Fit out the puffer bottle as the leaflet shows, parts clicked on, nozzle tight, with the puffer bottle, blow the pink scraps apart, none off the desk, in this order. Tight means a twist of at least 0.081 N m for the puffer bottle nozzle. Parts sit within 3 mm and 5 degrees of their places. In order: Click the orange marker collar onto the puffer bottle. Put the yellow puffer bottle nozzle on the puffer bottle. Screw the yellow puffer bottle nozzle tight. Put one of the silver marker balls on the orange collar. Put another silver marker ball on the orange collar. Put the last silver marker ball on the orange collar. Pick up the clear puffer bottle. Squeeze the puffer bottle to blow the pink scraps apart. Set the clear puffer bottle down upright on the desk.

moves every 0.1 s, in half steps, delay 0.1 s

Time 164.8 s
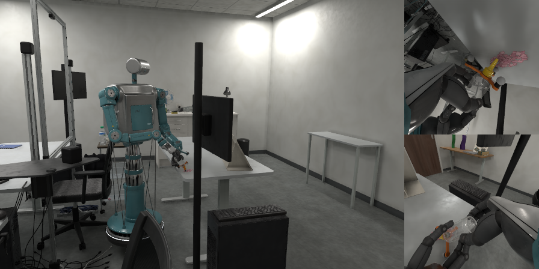C510 R457626748540583538555511417040t515518625i524573626m507573625e351586737 L461634755545495411564433536038t515479624i524425625m506426625e417590860

Lt500495499i500503499m500504499
Lm500504499
Li499503500
hold
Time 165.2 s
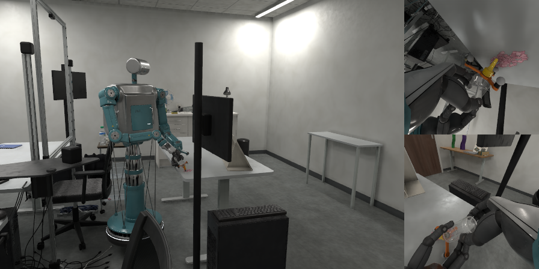C510 R457626748540583538555511417040t515518625i524573626m506573625e351586737 L461634755545495411564432536036t515478624i524426625m506427625e417590860

hold
R500498500 L500498500t500497500
R500490500 L500488500t500498500i500502500m500502500
R499482498500502497500 L500482500500502497500t500499500i500501500
R495488497500508490500 L502486496500508490500t500499500
